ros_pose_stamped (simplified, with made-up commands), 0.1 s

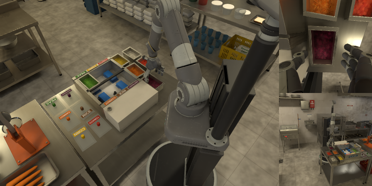R 313 -445 908, -1 -1 -100, -57 -82 1, 112, tips 0 -69 176, 30 67 178, 0 67 178, -30 67 178. Base. Camera 144 606 1929, 18 -64 -75, -98 -21 -5
pose: {position: {x: 0.3131, y: -0.4446, z: 0.9080}, orientation: {x: 0.955, y: -0.296, z: -0.003, w: 0.007}}
gripper: {position: 0.1125}
thumb: {thumb_x: 0.0000, thumb_y: -0.0691, thumb_z: 0.1756}
index: {index_x: 0.0303, index_y: 0.0672, index_z: 0.1781}
middle: {middle_x: 0.0000, middle_y: 0.0666, middle_z: 0.1781}
ring: {ring_x: -0.0303, ring_y: 0.0671, ring_z: 0.1777}
base: {forward: 0.0000, left: 0.0000, turn_left: 0.000}

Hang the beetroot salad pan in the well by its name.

pose: {position: {x: 0.3147, y: -0.4431, z: 0.8989}, orientation: {x: 0.955, y: -0.296, z: -0.003, w: 0.007}}
gripper: {position: 0.1116}
thumb: {thumb_x: 0.0000, thumb_y: -0.0688, thumb_z: 0.1757}
index: {index_x: 0.0303, index_y: 0.0675, index_z: 0.1782}
middle: {middle_x: 0.0000, middle_y: 0.0667, middle_z: 0.1783}
ring: {ring_x: -0.0303, ring_y: 0.0675, ring_z: 0.1777}
